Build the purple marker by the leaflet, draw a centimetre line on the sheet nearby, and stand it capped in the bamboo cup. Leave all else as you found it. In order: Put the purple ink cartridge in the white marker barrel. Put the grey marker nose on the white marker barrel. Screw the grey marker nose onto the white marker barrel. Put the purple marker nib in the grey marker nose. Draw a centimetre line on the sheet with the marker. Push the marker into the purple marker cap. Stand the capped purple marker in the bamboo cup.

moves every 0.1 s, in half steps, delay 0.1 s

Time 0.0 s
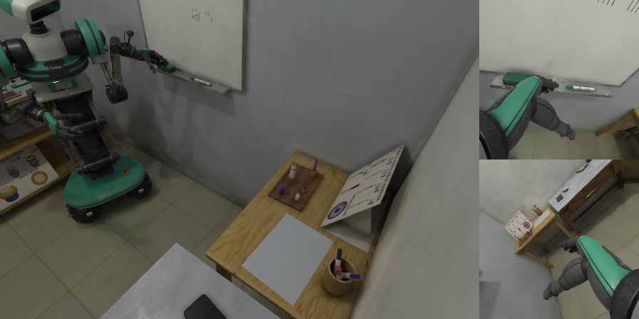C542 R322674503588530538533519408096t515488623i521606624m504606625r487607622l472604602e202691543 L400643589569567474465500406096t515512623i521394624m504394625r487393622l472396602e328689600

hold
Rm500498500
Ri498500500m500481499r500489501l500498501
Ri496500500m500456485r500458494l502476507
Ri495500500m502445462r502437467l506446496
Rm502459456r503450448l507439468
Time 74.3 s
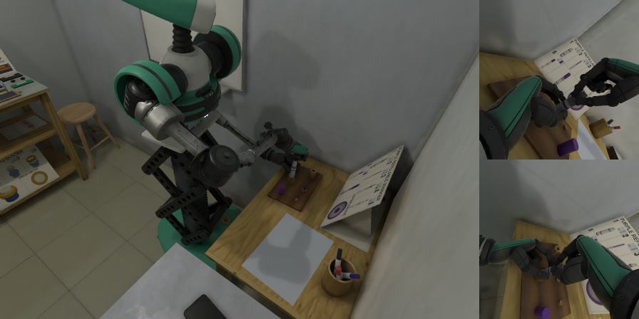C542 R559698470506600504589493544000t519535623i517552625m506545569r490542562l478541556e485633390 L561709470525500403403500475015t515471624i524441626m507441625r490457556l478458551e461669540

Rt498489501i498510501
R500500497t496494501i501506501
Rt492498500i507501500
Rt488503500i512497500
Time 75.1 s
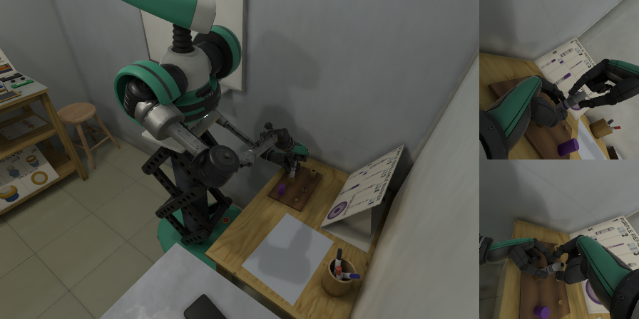C542 R560698469506600503590493544002t503533625i529553626m506545569r490542562l478541556e485633390 L561709470525500403403500475015t515471624i524441625m507441625r490457556l478458551e461669541

Rt509510499i494490497
Rt509506499i496494498
Rt508505499i496494498
Rt509505498i496495497
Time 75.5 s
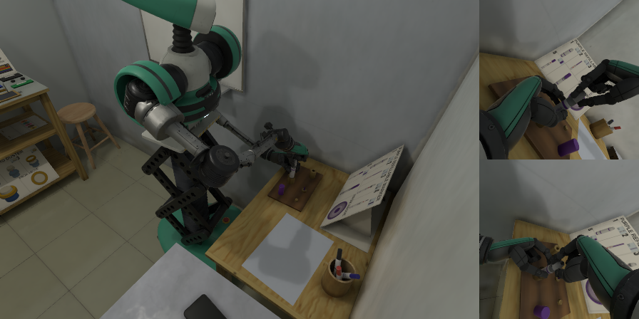C542 R560698469506600503590493544000t506533625i525551626m506545569r490542562l478541556e485633390 L561709470525500403403500475015t515471624i524441626m507441625r490457556l478458551e461669541

Rt509506498i496495497
Rt509507498i495495497
Rt509507498
Rt507507497i496495498
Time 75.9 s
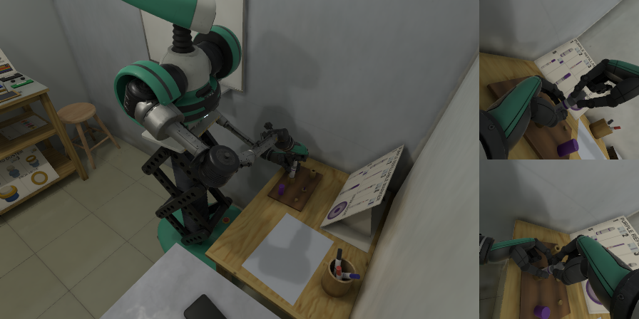C542 R559698470506600504589493544001t514532624i520551625m506545569r490542562l478541556e485633390 L561709470525500403403500475015t516471624i524441626m507441625r490457556l478458551e461669540

Rt505507497
hold
Rt498492501i498508501
Rt498488502i498511502
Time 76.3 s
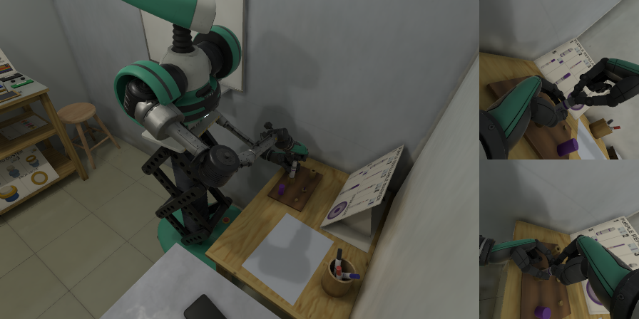C542 R560698470506600504589493544000t519536623i517551625m506545569r490542562l478541556e485633390 L561709470525500403403500475015t515471624i524441626m507441625r490457556l478458551e461669540

Rt497489502i499510502
Rt493495501i504504501
Rt489501500i510499500
Rt486505500i512495500
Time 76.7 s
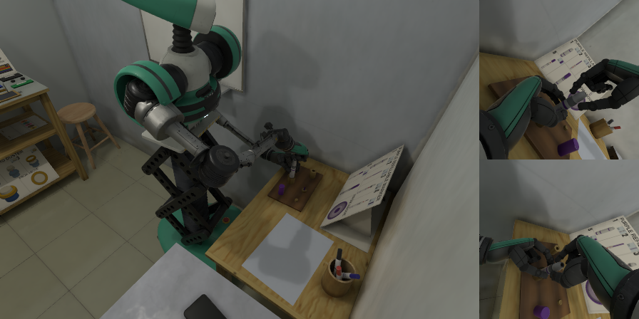C542 R560698469506600503590493544012t511526625i521560627m506545569r490542562l478541556e485633390 L561709470525500403403500475015t515471624i524442625m507441625r490457556l478458551e461669541

Rt491507500i509494500
Rt498508500i502493499
Rt505509499i496490497
Rt508510499i494489497
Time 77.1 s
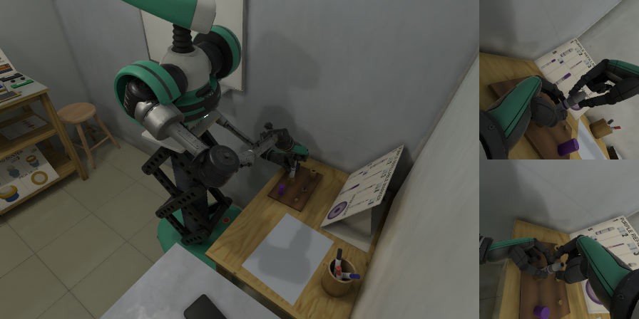C542 R560698469506600503590493544000t504533625i527552626m506545569r490542562l478541556e485633390 L561709470525500403403500475015t515471624i524441625m507441625r490457556l478458551e461669541

Rt509506499i496493498
Ri496494498
R500500500t508506499i495495498
Rt509507498i496497498
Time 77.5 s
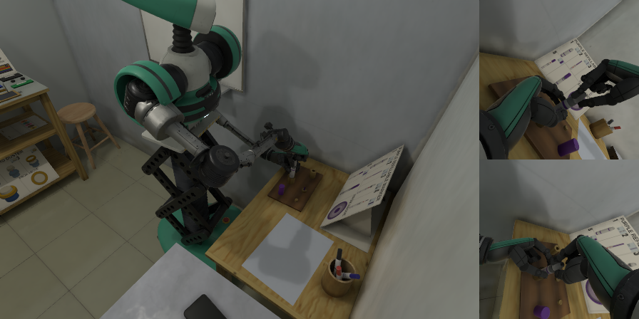C542 R560698469506600503589493544000t506532625i524549625m506545569r490542562l478541556e485633390 L561709470525500403403500475015t515471624i524441625m507441625r490457556l478458551e461669541

Rt510508498i496497498
Rt510508498i496497498
Rt510509498i496497498
Rt507509497i497498498 Lt500483495m499507497
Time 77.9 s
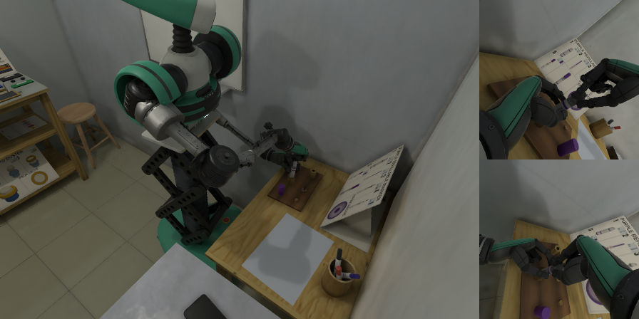C542 R559698470506600504589493544000t515533624i519548625m506545569r490542562l478541556e485633390 L561709470525500403403500475015t515471624i524441625m507441625r490457556l478458551e461669540

hold
Rt500494500i498510502
Rt499490501i498513502
Rt498489501i498514502
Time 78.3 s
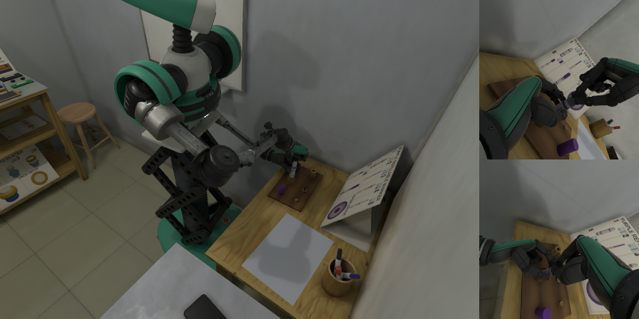C542 R560698470506600504589493544002t518531624i517551626m506545569r490542562l478541556e485633390 L561709470525500403403500475015t515471624i524442625m506441625r490457556l478458551e461669540

Rt496494501i502510501
Rt490499500i507505500
Rt487504500i512499499
Rt488506500i511496499
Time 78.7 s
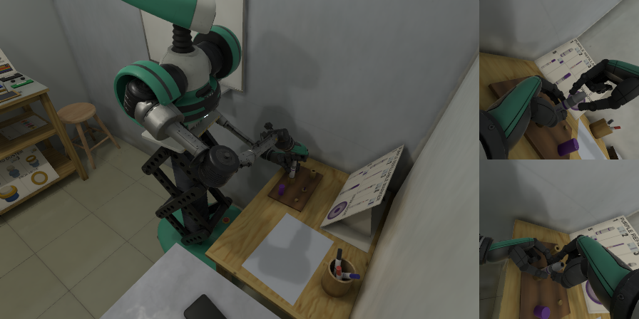C542 R560698469506600503590493544011t508526624i524559627m506545569r490542562l478541556e485633390 L561709470525500403403500475015t515471624i524442625m506441625r490457556l478458551e461669541

Rt495507500i505494499
Rt502509500i498492499
Rt507510499i494489498
Rt509507500
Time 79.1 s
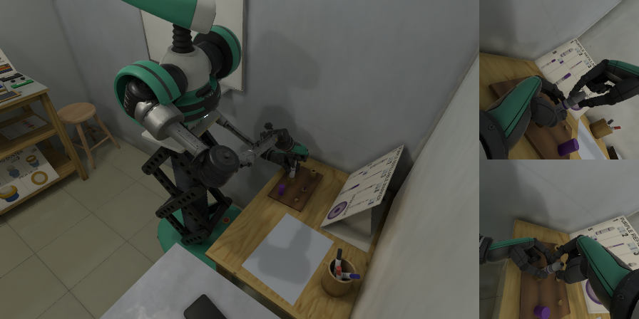C542 R560698469506600503590493544000t504534625i527551626m506545569r490542562l478541556e485633390 L561709470525500403403500475015t515471624i524442625m506441625r490457556l478458551e461669541

Ri496494498
Rt509506499i496494498
Ri496495497
Rt509506498i495495497
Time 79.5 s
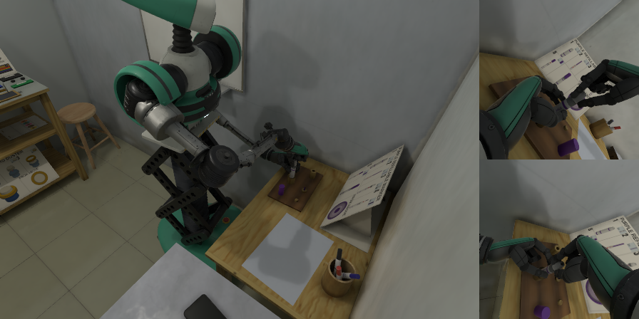C542 R560698469506600503589493544001t507532625i524551626m506545569r490542562l478541556e485633390 L561709470525500403403500475015t515471624i524441625m506441625r490457556l478458551e461669541

Rt509507497i495495497
Rt511508497i496497497
R502500499i497498498
Rt505508497
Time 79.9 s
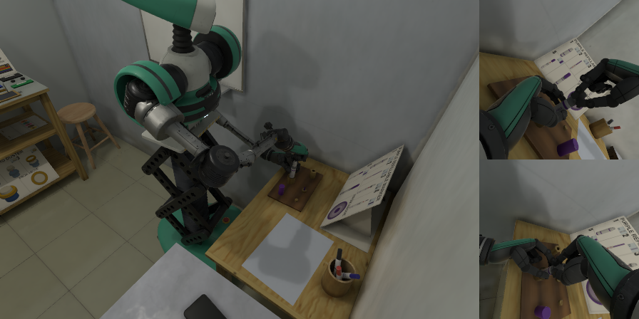C542 R559698470506600504589493544000t517534623i519549624m506545569r490542562l478541556e485633390 L561709470525500403403500475015t515471624i524441626m506441625r490457556l478458551e461669540

Rt499495501i497508502
Rt499491501i498510502
Rt498489501i498511501
R500500497t497493500i500506500
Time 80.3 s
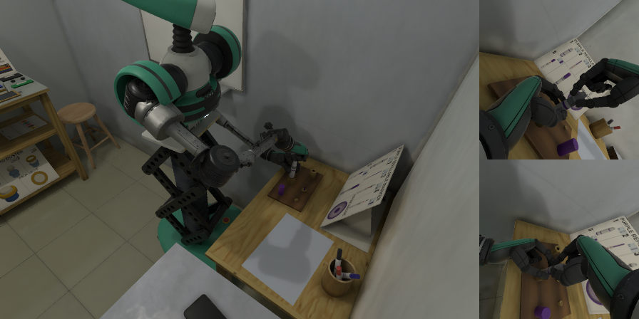C542 R560698469506600503590493544009t517528624i516559626m506545569r490542562l478541556e485633390 L561709470525500403403500475015t515471624i524442625m506441625r490457556l478458551e461669540

Rt493498500i506502500
Rt488502500i511498500
Rt487506500i512494500
Rt492507500i508493500
